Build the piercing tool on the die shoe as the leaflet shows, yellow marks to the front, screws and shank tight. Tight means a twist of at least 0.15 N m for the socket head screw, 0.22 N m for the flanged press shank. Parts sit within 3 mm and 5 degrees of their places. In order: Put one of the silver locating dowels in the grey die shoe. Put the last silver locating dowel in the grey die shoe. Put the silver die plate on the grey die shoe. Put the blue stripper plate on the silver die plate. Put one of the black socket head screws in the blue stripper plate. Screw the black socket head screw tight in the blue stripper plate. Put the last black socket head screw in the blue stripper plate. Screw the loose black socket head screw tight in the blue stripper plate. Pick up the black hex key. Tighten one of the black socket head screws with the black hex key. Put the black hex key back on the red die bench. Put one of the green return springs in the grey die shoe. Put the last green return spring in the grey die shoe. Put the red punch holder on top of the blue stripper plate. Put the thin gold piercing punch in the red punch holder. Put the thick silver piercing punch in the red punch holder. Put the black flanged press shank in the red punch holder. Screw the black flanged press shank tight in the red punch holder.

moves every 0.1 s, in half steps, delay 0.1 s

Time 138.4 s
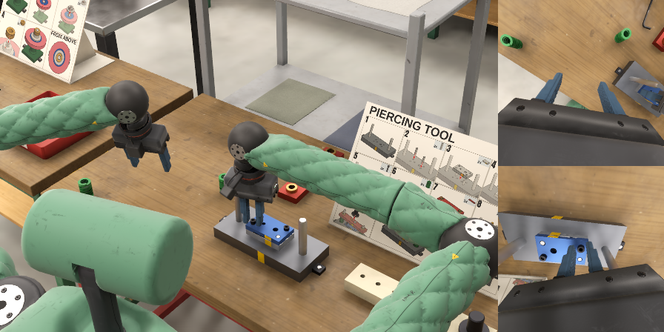C536 R490767567500600500403500525021e590723490 L434740587508595529596500472068e307711558

R500496496500390500500e495502505
R500498498500390500500
R500496498500408500500
R500498498500450500500
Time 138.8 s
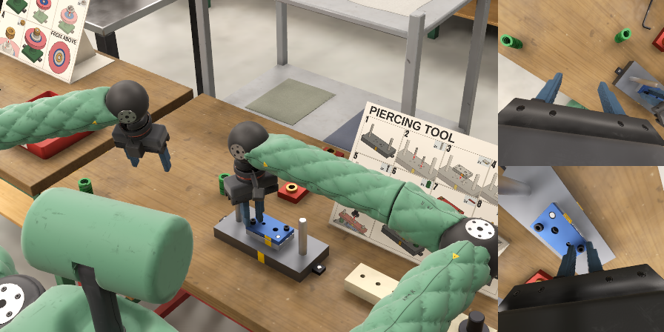C536 R490766567500600500414500449021e590722490 L434739587508595529596500472068e307711558

hold
hold
hold
R500496496500514500479
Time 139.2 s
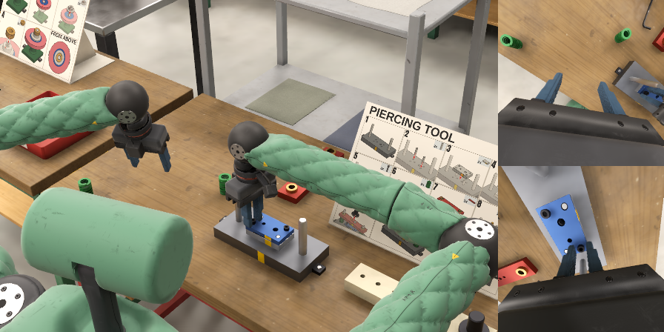C536 R490767567500600500427500431021e590723490 L434740587508595529596500472068e307711558

R500496496500534500500
R500498496500566500500
R500498496500596500500
R500498496500610500500
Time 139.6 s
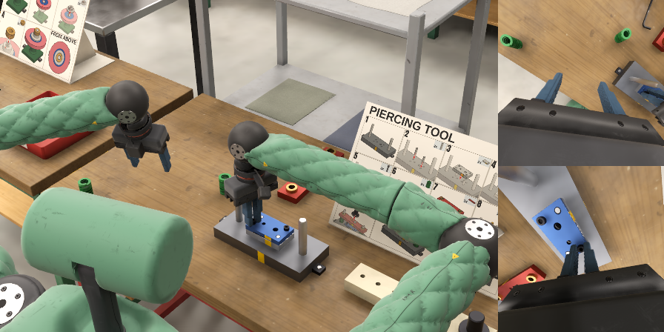C536 R490766567500600500412500452012e590722490 L434740587508595529596500472068e307711558

R500498496500612500500
R500498496500614500500
R500498496500614500500e496498503
R500498496500614500500
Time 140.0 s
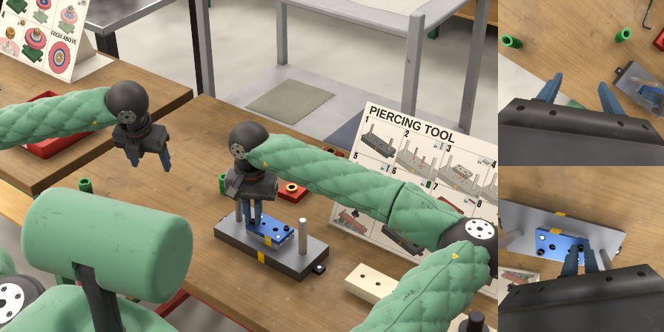C536 R490766567500600500405500531012e590722490 L434740587508595529596500472068e307711558

R500498496500614500500
R500498496500612500500
R500498496500612500500
R500498496500612500500
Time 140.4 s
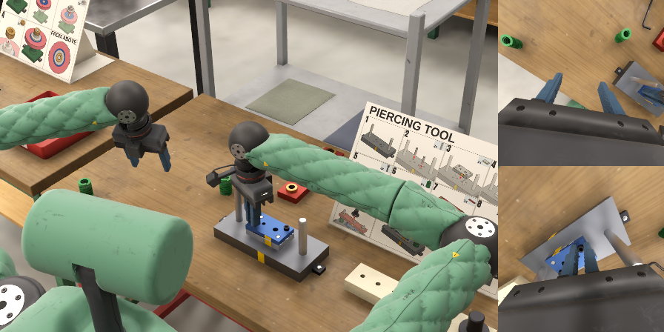C536 R490766567500600500459500591012e590721490 L434739587508595529596500472068e307711558

R500498496500614500500
R500498496500616500500
R500498498500614500500
R500498498500616500500
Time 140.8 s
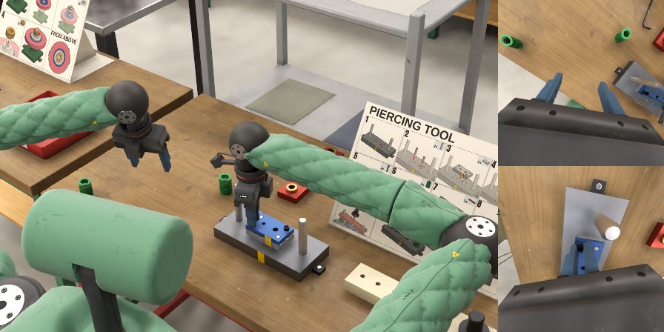C536 R490767567500600500538500592012e590721490 L434740587508595529596500472068e307711558

R500498498500614500500
R500498498500614500500e496492503
R500498498500616500500
R500498498500614500500
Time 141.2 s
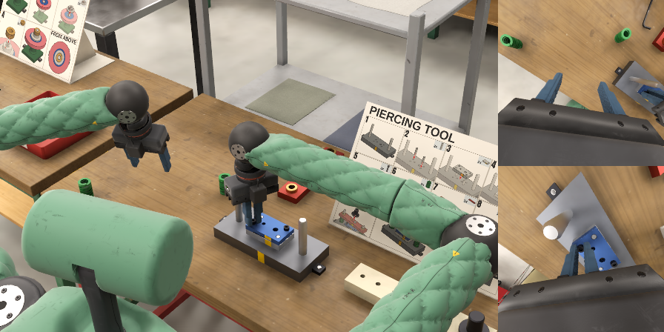C536 R490767567500600500594500533012e590719490 L434740587508595529596500472068e307712558

R500498498500614500500
R500498498500612500500
R500498498500614500500
R500498498500616500500
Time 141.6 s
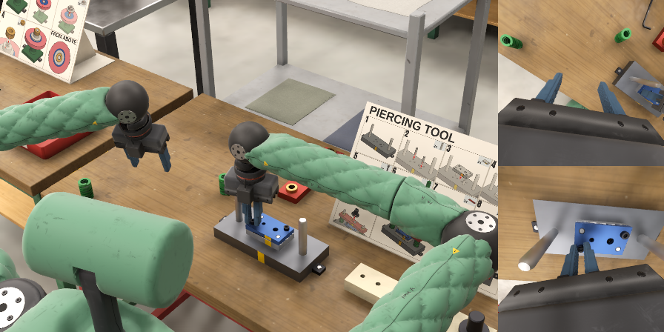C536 R490767567500600500588500453012e590718490 L434740587508595529596500472068e307712558

R500498498500614500500
R500498498500614500500
R500498498500614500500
R500498496500614500500
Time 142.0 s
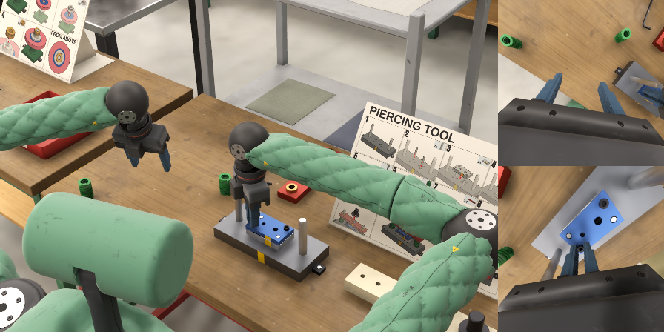C536 R490767567500600500525500403012e590716490 L434740587508595529596500472068e307712558

R500498496500582500500
R500498496500538500500
hold
hold
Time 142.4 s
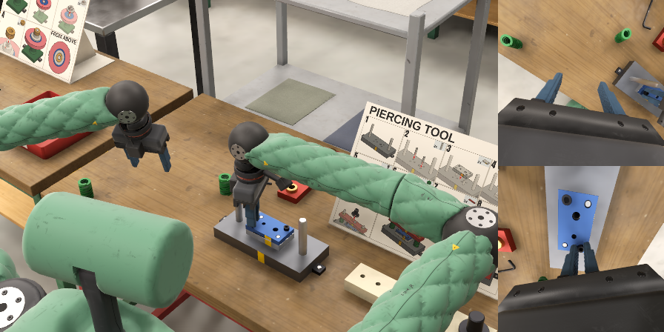C536 R490767567500600500468500405012e590715489 L434740587508595529596500472068e307712558

R500498496500494500515
R500498496500484500508
R500498496500450500500
R500496498500412498500
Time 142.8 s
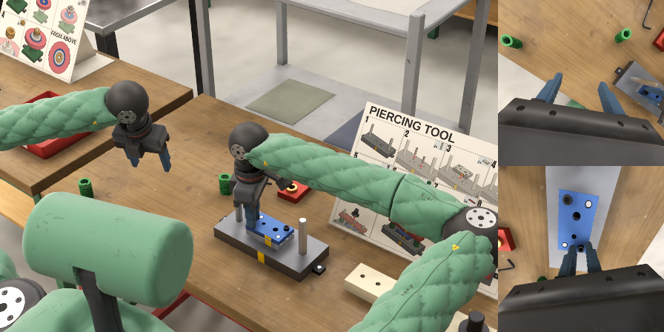C536 R490767567500600500472500404027e590715489 L434740587508595529596500472068e307712558

R500496498500394500500
R500496498500390500500
R502498498500388500500
R500498498500390500500
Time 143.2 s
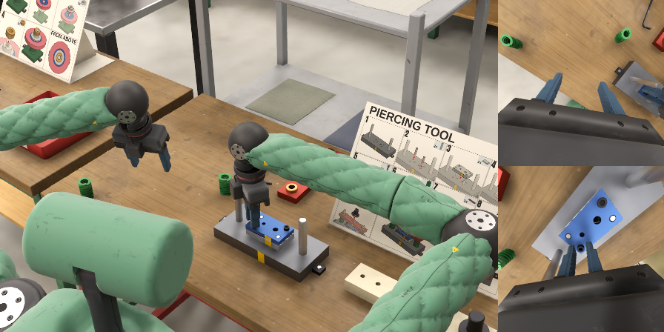C536 R490767567500600500541500409020e590717490 L434740587508595529596500472068e307712558

R500498496500390500500
R500496496502390500500
R500496498502388500500
R500496498500388500500
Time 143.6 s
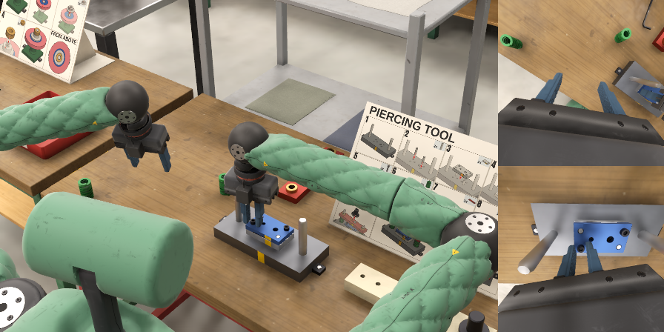C536 R490767567500600500594500466020e590719490 L434740587508595529596500472068e307712558

R500498498500390500500
R500498498500390500500
R500498496500390500500
R500496496500390500500
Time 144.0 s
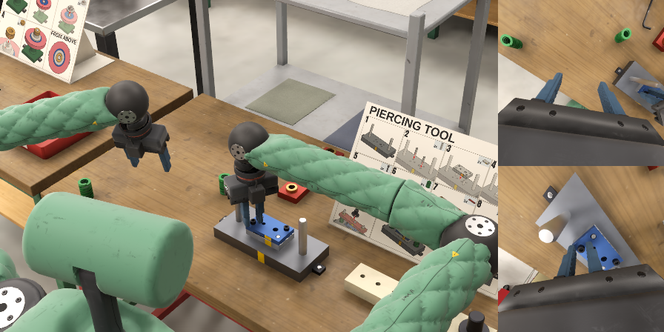C536 R490767567500600500589500545020e590721490 L434740587508595529596500472068e307712558

R500496496500388500500
R500496498500390500500
R500498498500390500500
R502498498500390500500
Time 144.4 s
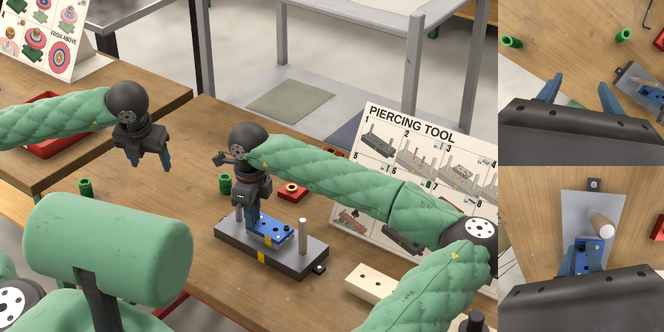C536 R490767567500600500529500596020e590722490 L434740587508595529596500472068e307712558

R502498496500390500500
R500496496500390500500
R500496496500390500500
R500496498500390500500e495504505
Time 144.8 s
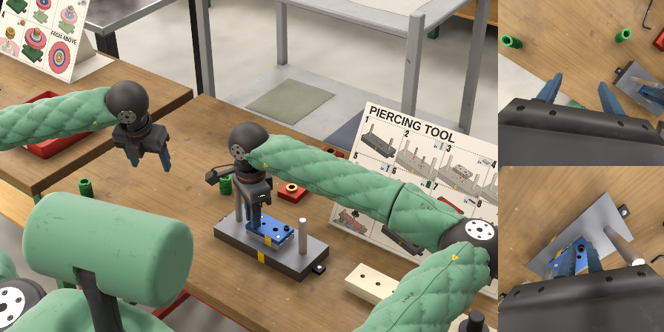C536 R490767567500600500451500587020e590723490 L434740587508595529596500472068e307712558

R500498498500390500500 Le502500502
R500498498500390500500e493506507
R500500496500388500500 Le505510505
R500492498500390500500
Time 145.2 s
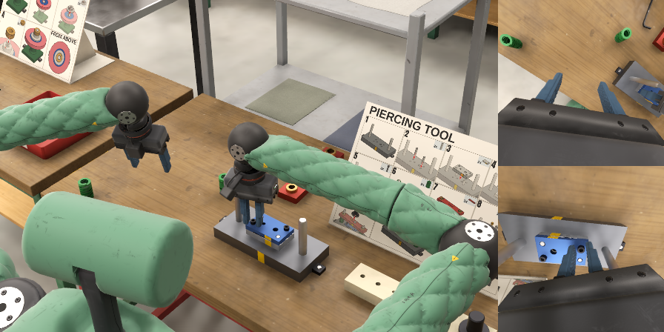C536 R490767567500600500403500526020e590724490 L434740587508595529596500472068e307712558

R500500496500390500500
R500494498500388500500
R500498498500410500500
R500498498500452500500
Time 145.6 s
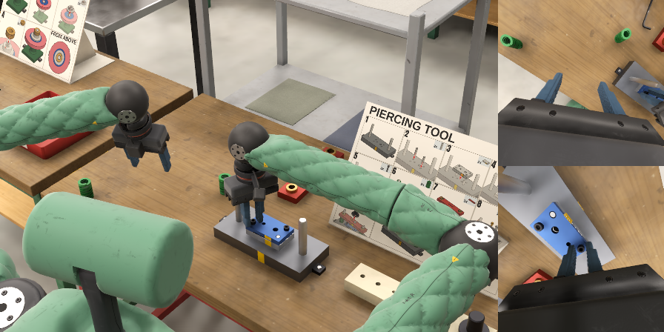C536 R490767567500600500415500447020e590724490 L434739587508595529596500472068e307712558

hold
hold
R500496496500514500480
R500496496500534500500
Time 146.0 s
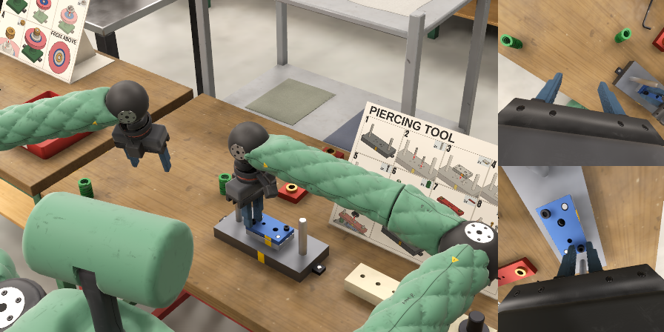C536 R490767567500600500428500431020e590724490 L434740587508595529596500472068e307712558

R500496496500568500500
R500498498500596500500e495498505
R500498498500612500500
R500498498502614500500
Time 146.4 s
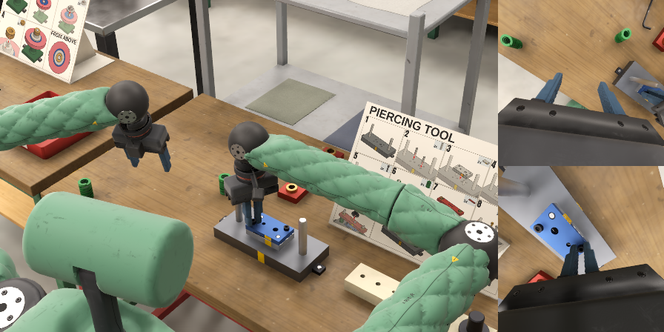C536 R490767567500600500405500468012e590724490 L434740587508595529596500472068e307712558

R500498498500612500500
R500498498500614500500
R500498496500616500500
R500498496502614500500
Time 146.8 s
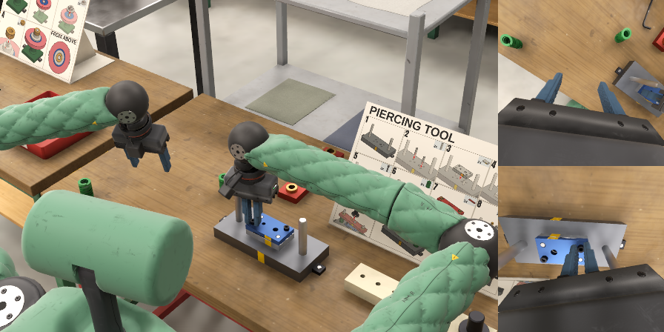C536 R490767567500600499413500549012e590723490 L434740587508595529596500472068e307711558

R500498496500616500500e496496503
R500498496500616500500
R500498496500616500500
R500498496500614500500
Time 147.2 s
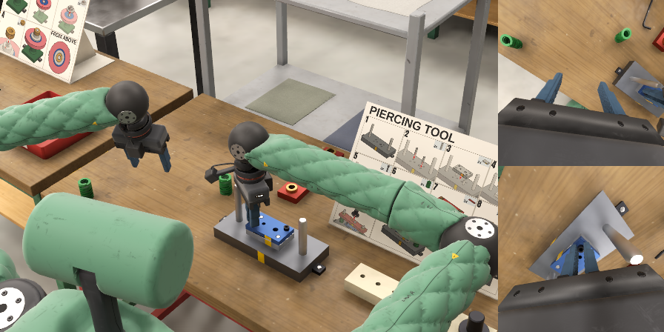C536 R490767567500600500478500598012e590722490 L434740587508595529596500472068e307713558

R500498496500616500500
R500498496500616500500
R500498496500612500500
R500498496500614500500
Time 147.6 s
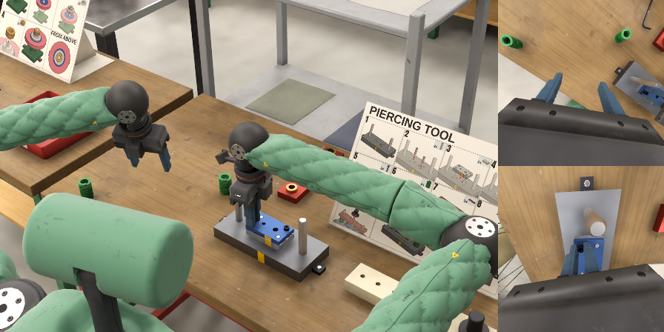C536 R490767567500600500557500582012e590721490 L434740587508595529596500472068e307712558

R500498496500614500500
R500498496500612500500
R500498496500616500500
R500498496500614500500
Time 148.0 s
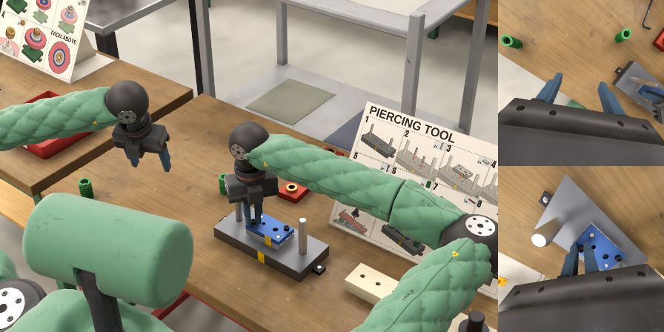C536 R490767567500600500599500513012e590720490 L434740587508595529596500472068e307712558

R500498496500612500500
R500498496500614500500e493492505
R500498496500614500500
R500498496500616500500
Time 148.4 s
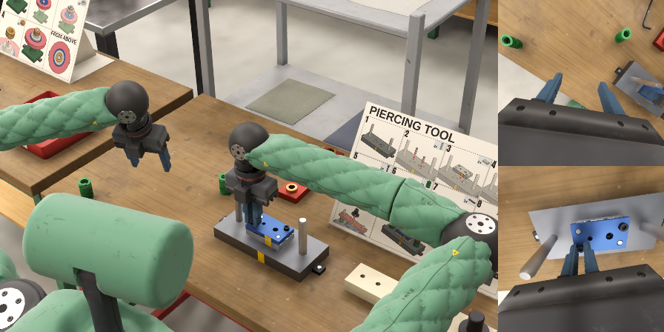C536 R490767567500600500577500436012e590718490 L434740587508595529596500472068e307713558

R500498496500612500500
R500498496500614500500
R500498496500614500500
R500498496500580500500
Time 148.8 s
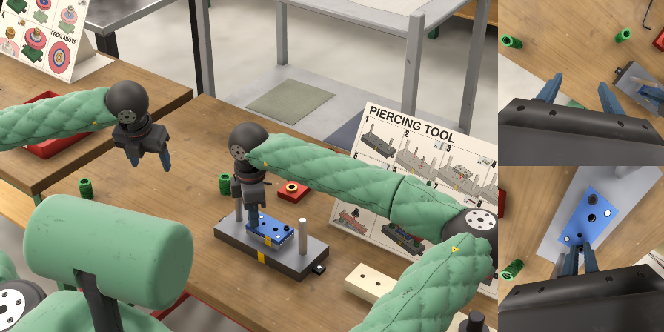C536 R490767567500600500503500400012e590716490 L434740587508595529596500472068e307713558

R500498496500538500500
hold
hold
R500498498500494500514
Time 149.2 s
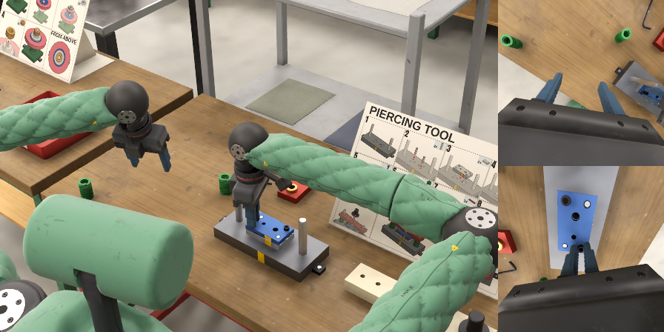C536 R490767567500600500467500406012e590715490 L434740587508595529596500472068e307713558

R500498498500484500508
R500498498500448500500
R500496498500412500500
R500496496500394500500
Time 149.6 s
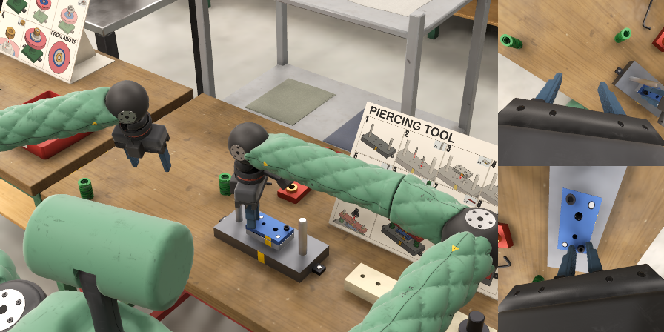C536 R490767567500600500483500401020e590716490 L434740587508595529596500472068e307713558

R500498496500388500500
R500498496500390500500
R500496498500390500500
R500496498500388500500
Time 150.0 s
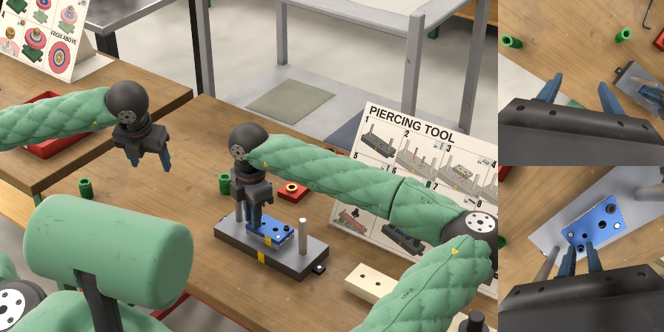C536 R490767567500600500558500418020e590718490 L434740587508595529596500472068e307713558

R500498498500390500500
R500498496502390500500e498510504
R500496496502390500500
R500496498500390500500
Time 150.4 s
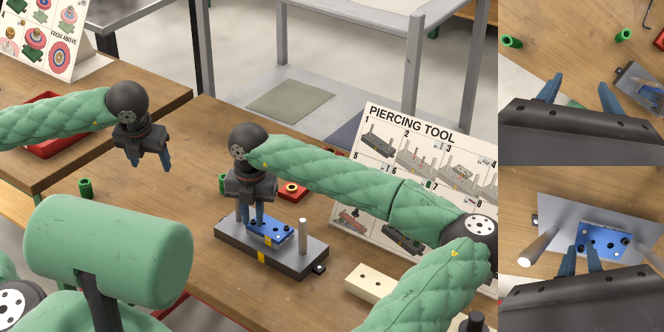C536 R490767567500600500599500486020e590720490 L434740587508595529596500472068e307712558

R500500498498390500500
R500496498500390500500
R500496496500390500500
R500496496500388500500
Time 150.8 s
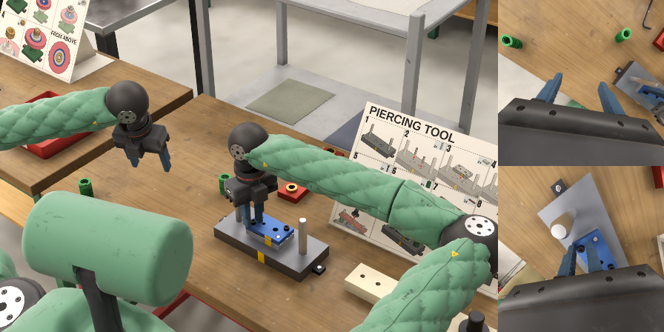C536 R490767567500600500579500561020e590721490 L434740587508595529596500472068e307712558

R500498498500390500500
R500498498500390500500
R500498496500390500500
R500496496500388500500
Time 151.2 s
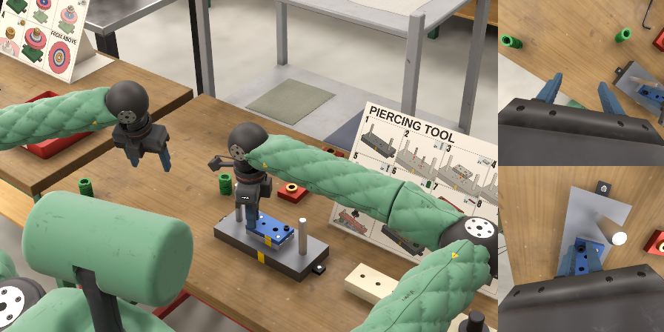C536 R490767567500600500510500599020e590722490 L434740587508595529596500472068e307712558

R502496498500388500500
R500496498500388500500
R500498498500388500500
R500498496500388500500
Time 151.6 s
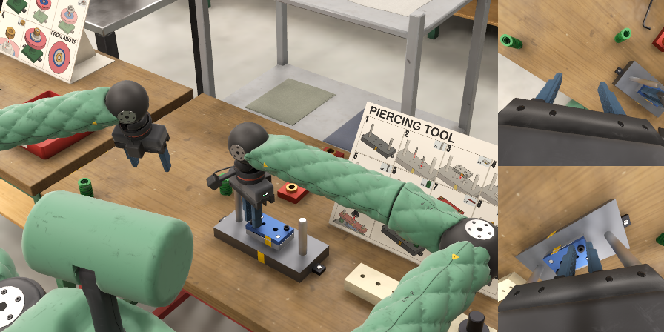C536 R490767567500600500435500576020e590723490 L434740587508595529596500472068e307712558

R500498496500390500500
R500496498500390500500
R500496498500388500500
R500496498500390500500
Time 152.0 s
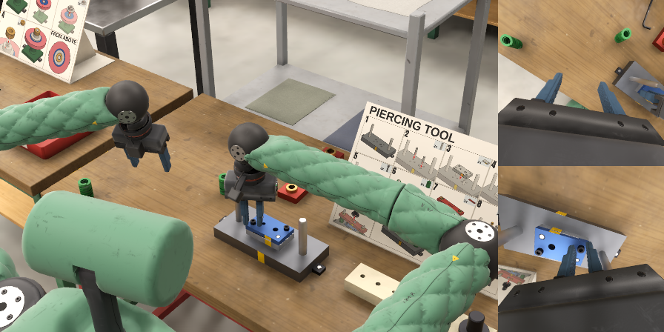C536 R490767567500600500400500505020e590724490 L434740587508595529596500472068e307712558

R500498496500390500500
R500498498500410500500
R500498498500454500500
R500496498
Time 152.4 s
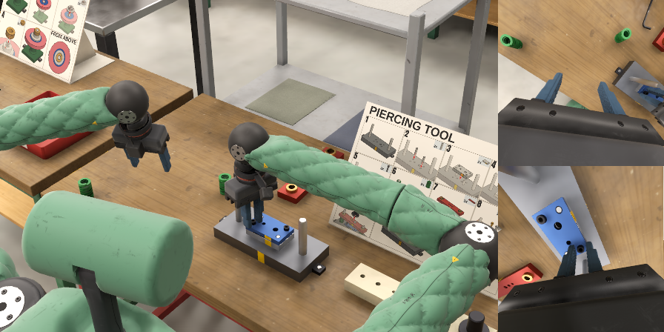C536 R490767567500600500424500435020e590724490 L434740587508595529596500472068e307712558

R500496496500498498500
hold
hold
R502498498502514500480
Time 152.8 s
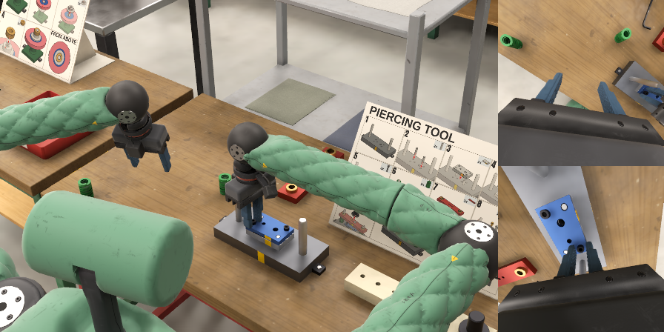C536 R490767567501600500428500431020e589724491 L434740587508595529596500472068e307712558

R502496498502534502500
R500496496500566502500
R500496496500596500500
R500496496500610500500
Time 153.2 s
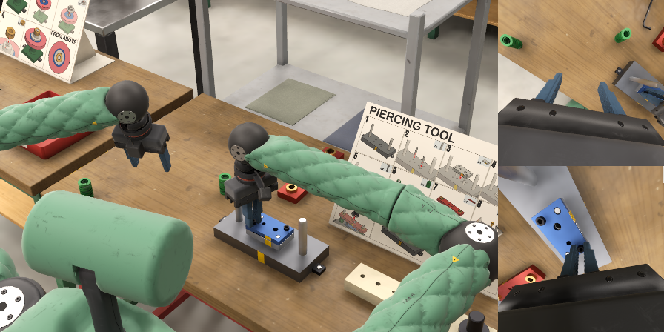C536 R490767567500600500413500451012e590724490 L434740587508595529596500472068e307712558

R500496496500616500500e496496503
R500496496500614500500
R500496496500614500500
R500496496500612500500
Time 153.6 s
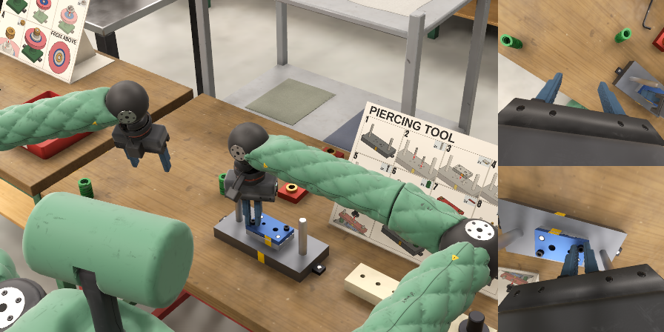C536 R490767567500600500405500530012e590723490 L434740587508595529596500472068e307712558

R500496496500614500500
R500496496500616500500
R500496496500614500500
R500496496500614500500
